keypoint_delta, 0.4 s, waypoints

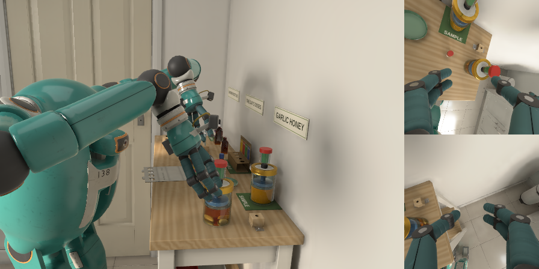R 36 251 597, 55 82 -12, -21 0 -98, 42, tips 0 -30 146, 12 29 147, -12 29 146. L 18 229 944, 39 87 -30, 33 -44 -84, 71, tips 0 45 145, 12 -44 146, -12 -44 146. Base. Camera 466, 1 23 97, 100 -4 0

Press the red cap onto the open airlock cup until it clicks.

R500501499502499505500499496t500500500i500501500m500500500 L496501508502495495500502501t500500500i500500500m500499500 B500500500
